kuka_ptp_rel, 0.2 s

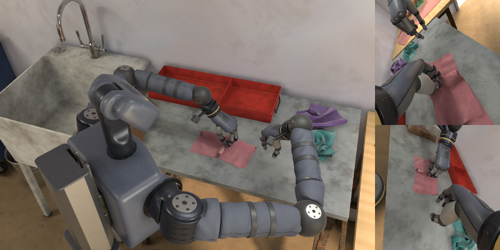R joints 77 38 -72 88 100 -70 -37, 558 -98 100, 0 -1 -100, 14 99 -1, 19, tips 15 23 124, 15 71 125, 6 43 74, -9 40 66, -21 39 60. L joints 79 45 -90 105 84 -48 -4, 513 84 35, -1 0 -100, -44 90 1, 0, tips 17 -46 122, 24 -57 124, 5 -54 123, -10 -43 56, -22 -42 51. Torso joints 607. Base. Camera -229 -694 1141, 43 59 -68, 77 -63 -6

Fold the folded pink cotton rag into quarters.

R: GRIP(19.2)
L: PTP_REL {A1 -0.76, A2 -0.11, A3 -0.22, A4 -0.36, A5 -0.56, A6 0.63, A7 -0.24}
L: GRIP(0.1)
